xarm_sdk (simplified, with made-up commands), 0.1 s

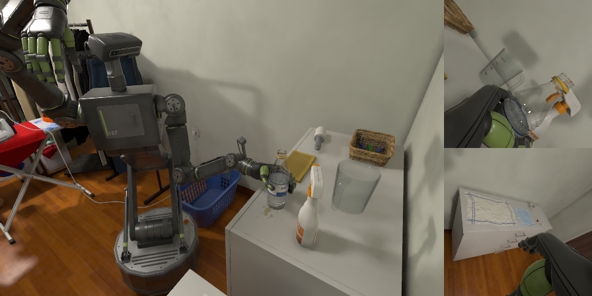R 427 9 467, 0 0 -100, 100 0 0, 96, tips 15 -12 123, 21 106 124, 4 106 125, -13 107 122, -28 104 102. L 508 546 101, 100 2 -1, 2 -100 0, 49, tips 15 -14 124, 21 -78 126, 4 -79 125, -12 -79 122, -28 -87 109. Camera 1033 276 562, -86 13 -49, 17 99 -3
right.set_servo_cartesian([426.7, 8.6, 466.8, 180.0, 0.0, 90.0])
right.set_gripper_position(850)
right.move_thumb(14.9, -12.0, 123.1)
right.move_index(21.1, 105.6, 124.2)
right.move_middle(3.9, 106.3, 125.3)
right.move_ring(-12.6, 106.7, 121.6)
right.move_little(-28.2, 104.3, 102.2)
left.set_servo_cartesian([507.7, 545.9, 100.6, 178.3, -89.5, 2.9])
left.set_gripper_position(435)
left.move_thumb(15.3, -14.2, 124.3)
left.move_index(20.8, -78.1, 125.5)
left.move_middle(4.3, -78.6, 125.3)
left.move_ring(-12.3, -78.7, 121.5)
left.move_little(-27.6, -87.2, 109.2)

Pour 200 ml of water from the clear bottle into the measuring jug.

right.set_servo_cartesian([426.7, 8.6, 466.8, 179.9, 0.0, 90.0])
left.set_servo_cartesian([507.4, 546.0, 100.6, 174.9, -89.5, 6.3])
left.set_gripper_position(394)
left.move_thumb(15.3, -13.2, 124.3)
left.move_index(20.8, -73.1, 125.5)
left.move_middle(4.3, -73.6, 125.3)
left.move_ring(-12.3, -73.7, 121.5)
left.move_little(-27.4, -86.9, 109.3)
